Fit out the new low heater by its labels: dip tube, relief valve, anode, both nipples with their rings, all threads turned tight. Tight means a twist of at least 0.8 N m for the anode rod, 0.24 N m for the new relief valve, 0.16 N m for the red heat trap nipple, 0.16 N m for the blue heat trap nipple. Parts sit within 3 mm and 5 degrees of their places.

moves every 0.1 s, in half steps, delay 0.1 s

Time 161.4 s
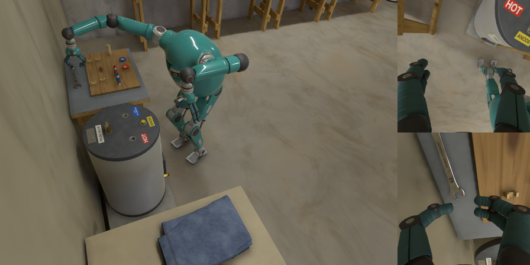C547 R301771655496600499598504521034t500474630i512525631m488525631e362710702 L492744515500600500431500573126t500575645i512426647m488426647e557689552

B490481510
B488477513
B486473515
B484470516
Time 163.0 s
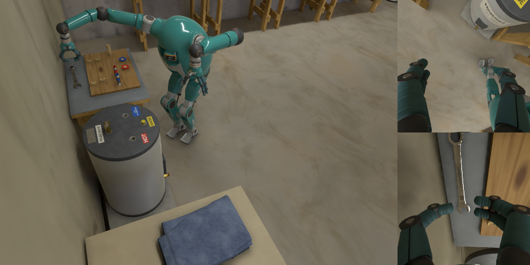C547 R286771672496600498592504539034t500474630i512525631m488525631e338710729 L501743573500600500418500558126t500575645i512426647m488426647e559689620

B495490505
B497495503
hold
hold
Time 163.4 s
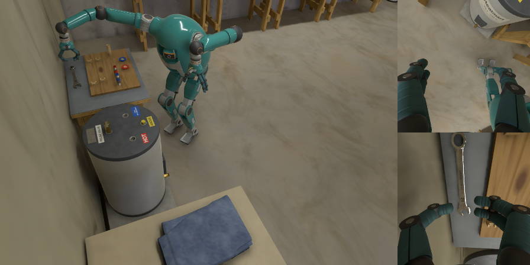C547 R285771672496600498591504540034t500474630i512525631m488525631e336710730 L502743576500600500418500557126t500575645i512426647m488426647e558689624

hold
hold
hold
hold
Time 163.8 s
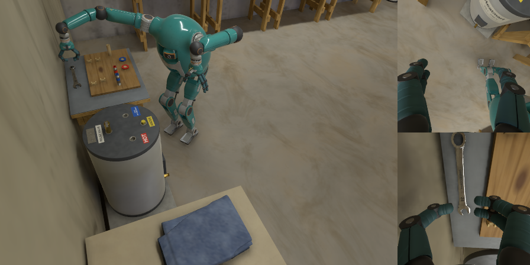C547 R285771672496600498591504540034t500474630i512525631m488525631e336710730 L502743576500600500418500557126t500575645i512426647m488426647e558689624

hold
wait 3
R494500498
R490500498500498500500
R486502499500496500500
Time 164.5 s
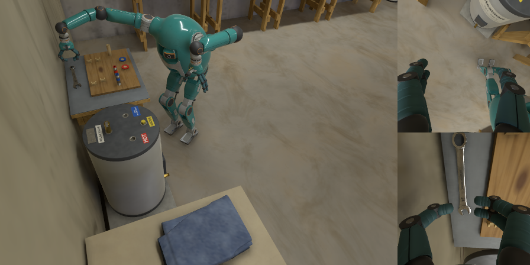C547 R284771672496600498591504541034t500474630i512525631m488525631e336710729 L502743576500600500418500557126t500575645i512426647m488426647e558689624

R482508497
R486526497500498500500
R493544497
R496564500
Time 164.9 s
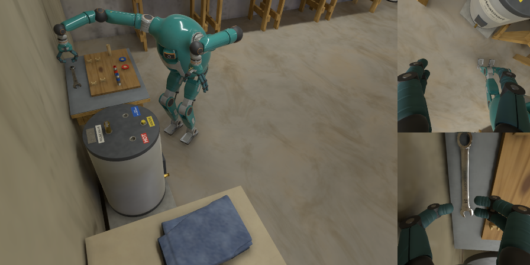C547 R281778671496600498590504543034t500474630i512525631m488525631e336714726 L502743576500600500418500557126t500575645i512426647m488426647e558689624

R498578499
R498584499
R498584499e497530490
R498574499
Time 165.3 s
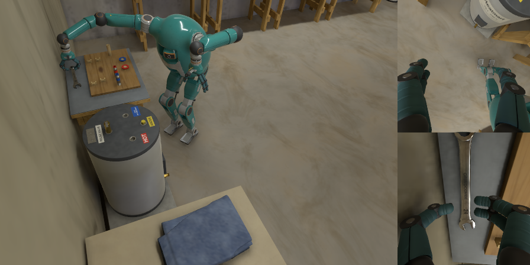C547 R281794671496600498590504543033t500474630i512525631m488525631e335721725 L502743576500600500418500557126t500575645i512426647m488426647e558689624

R498560499t500499500
R500546500
R500530500
R498520499
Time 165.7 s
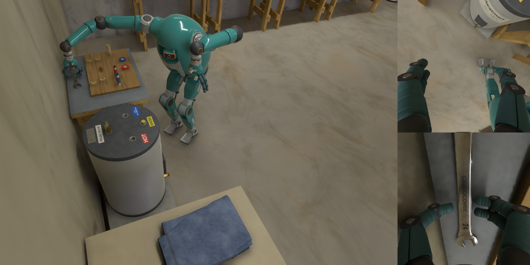C547 R281804672496600498590505543034t500474629i512525631m488525631e334725724 L502743576500600500418500557126t500575645i512426647m488426647e558689624

R498518499
R498514499
R498508499
Rt500499500
hold
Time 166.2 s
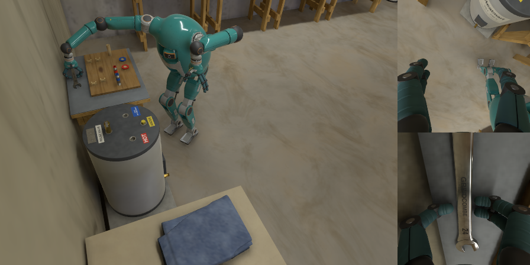C547 R281806672496600498590505543034t500474629i512525630m488525630e334727723 L502743576500600500418500557126t500575645i512426647m488426647e558689624

hold
R498504499
Rt500504500i500497501m500497501
Rt500512500i500489501m500489501
Rm500489501
Rt500500499i500499500m500499500
Rt500502496i500497497m500498497
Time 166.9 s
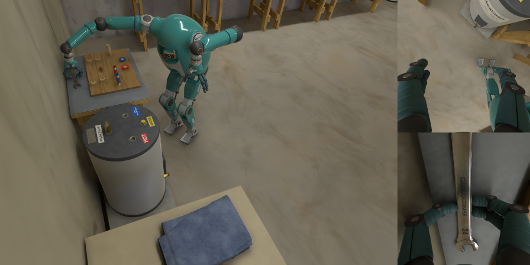C547 R281806671496600498590504542021t500481630i512519631m488519631e334727723 L502743576500600500418500557126t500575645i512426647m488426647e558689624

Rt500510492i500492494m500492494
Rt500515491i500488494m500489494
Ri500489495
Rt500515493i500486495m500486495
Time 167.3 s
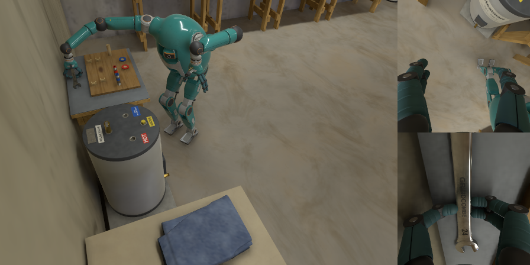C547 R281807671496600498590504543019t500482627i512519629m488518629e334727723 L502743576500600500418500557126t500575645i512426647m488426647e558689624

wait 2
R500500500
hold
R500498500
R500496500
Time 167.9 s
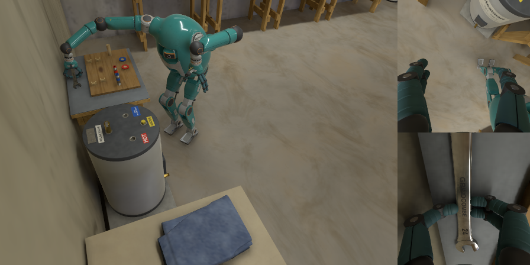C547 R281806672496600498590504543018t500482628i512518630m488518630e334727723 L502743576500600500418500557126t500575645i512426647m488426647e558689624

R498496499
R498494499
R500492500t500516490i500487493m500487493
R500492500t500518489i500485493m500485493
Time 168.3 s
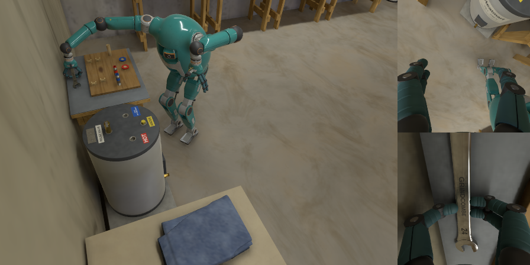C547 R281805671496600498590504543018t500482630i512517629m488516629e334726723 L502743576500600500418500557126t500575645i512426647m488426647e558689624

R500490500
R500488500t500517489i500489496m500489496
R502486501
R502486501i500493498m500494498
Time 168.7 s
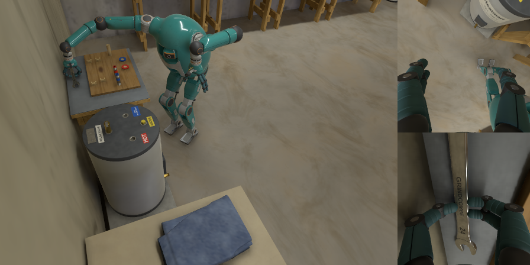C547 R281804672496600498590504543015t500481632i512513628m488513628e334725724 L502743576500600500418500557126t500575645i512426647m488426647e558689624

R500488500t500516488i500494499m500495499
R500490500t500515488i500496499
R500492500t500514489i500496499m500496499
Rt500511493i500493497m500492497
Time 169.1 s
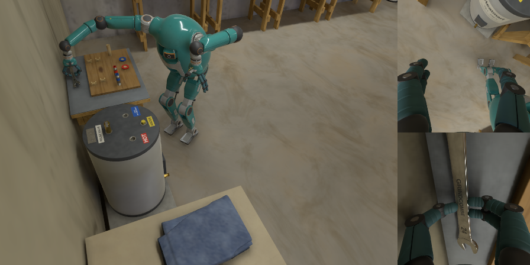C547 R281801672496600498590504543004t500490625i512511628m488511628e334724724 L502743576500600500418500557126t500575645i512426647m488426647e558689624

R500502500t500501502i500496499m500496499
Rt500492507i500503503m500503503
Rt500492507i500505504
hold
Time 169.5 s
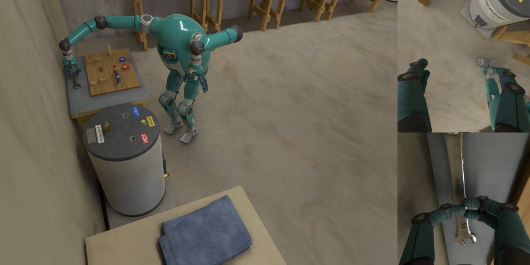C547 R281801672496600498590504543001t500491626i512509628m488509628e334725724 L502743576500600500418500557126t500575645i512426647m488426647e558689624

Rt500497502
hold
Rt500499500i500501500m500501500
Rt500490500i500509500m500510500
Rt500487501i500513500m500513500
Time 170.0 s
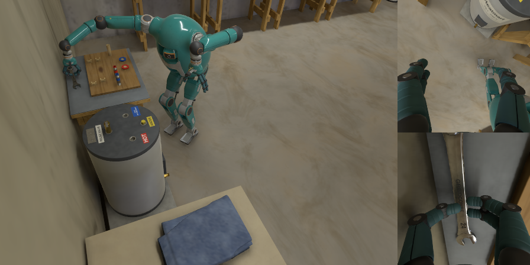C547 R281801672496600498590504543012t500485630i512514630m488514630e334725724 L502743576500600500418500557126t500575645i512426647m488426647e558689624

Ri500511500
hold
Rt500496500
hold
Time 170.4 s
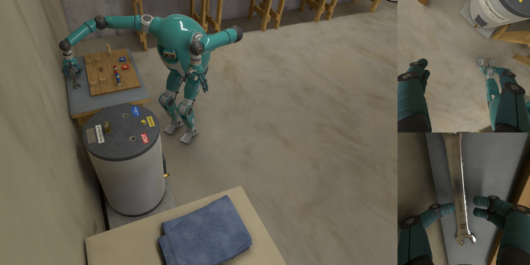C547 R281801672496600498590504543032t500475630i512524631m488525630e334725724 L502743576500600500418500557126t500575645i512426647m488426647e558689624

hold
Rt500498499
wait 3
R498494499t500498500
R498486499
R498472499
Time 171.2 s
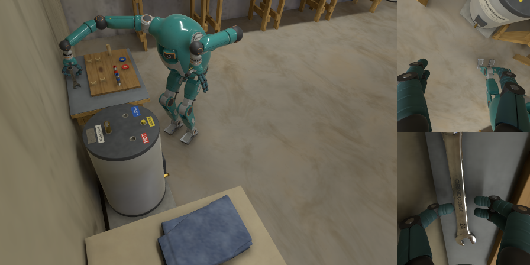C547 R282801672496600498590504543034t500474629i512525631m488525630e334724725 L502743576500600500418500557126t500575645i512426647m488426647e558689624

R498460499
R499454497
R499454497
R498468499t500499501
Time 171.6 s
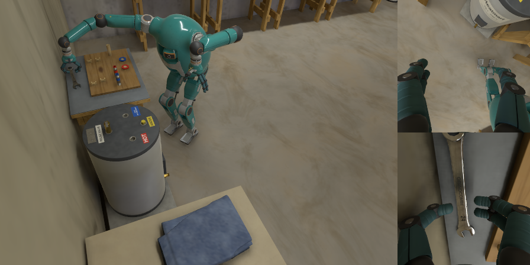C547 R282792671496600498590504543034t500473629i512525631m488525630e335720726 L502743576500600500418500557126t500575645i512426647m488426647e558689624

R498482499
hold
hold
hold
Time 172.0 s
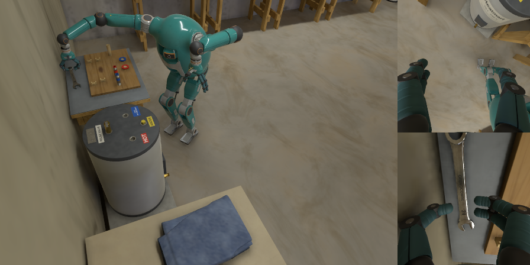C547 R282789671496600498590504543034t500473630i512525631m488525630e335720726 L502743576500600500418500557126t500575645i512426647m488426647e558689624

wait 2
R497506497499498502500
R494516493499496502500
R493544491499494502500
R492572488499494502500
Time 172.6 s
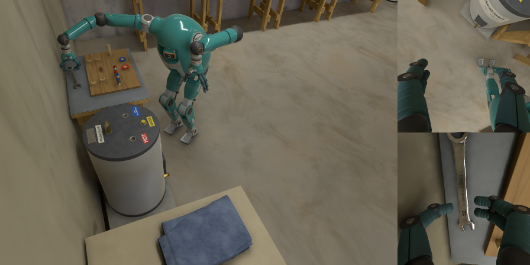C547 R281795670493600496589508545033t500474630i512525631m488525630e335721726 L502743576500600500418500557126t500575645i512426647m488426647e558689624

R490570492500496500500e500532478
R489554496501498498500e503526477
R490540498t500498499e503524477
R490534498
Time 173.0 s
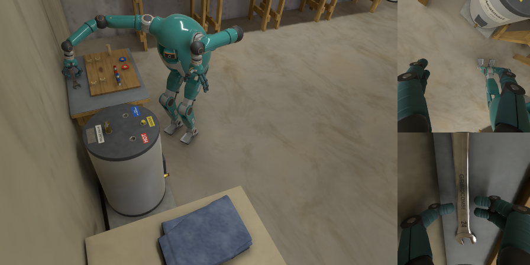C547 R281803669490599494588511547033t500475630i512525631m488525630e334725726 L502743576500600500418500557126t500575645i512426647m488426647e558689624

R490526498
R489516500t500496500
hold
R489512500506500491500
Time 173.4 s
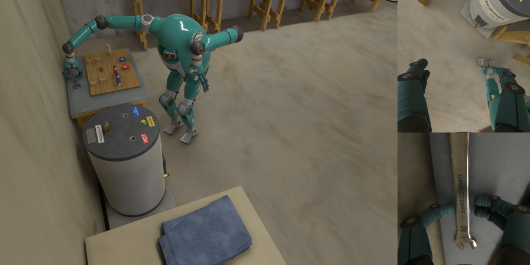C547 R281806669489599494587512547032t500475629i512525631m488525630e334726726 L502743576500600500418500557126t500575645i512426647m488426647e558689624

R489512500t500496501
Rt500496501
Rt500495501
R489508500
R489504500t500502500i500496500m500496500
Rt500511500i500488500m500488500
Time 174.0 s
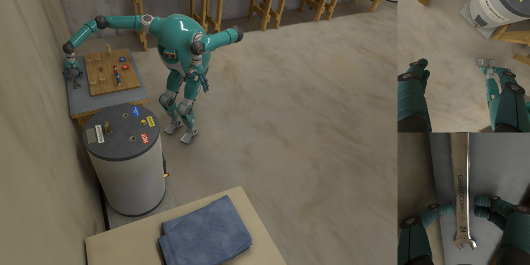C547 R281805669489599494587513547030t500476630i512523630m488524630e334726726 L502743576500600500418500557126t500575645i512426647m488426647e558689624

Rt500511500
Rt500500499i500499499m500499499
R497506501t500499498i500500499m500501499
Rt500500497i500500498m500500498
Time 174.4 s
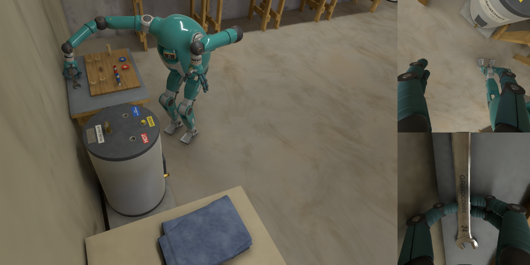C547 R281805669491599495587511547021t500481629i512519630m488519630e334726725 L502743576500600500418500557126t500575645i512426647m488426647e558689624

Rt500503498i500496499m500497499
Rt500503498m500496499
Rt500504498i500495499m500495499
Ri500494498
Rt500505497m500494498
Rt500506497i500493498
Rm500493497
R494504500t500507496i500493497
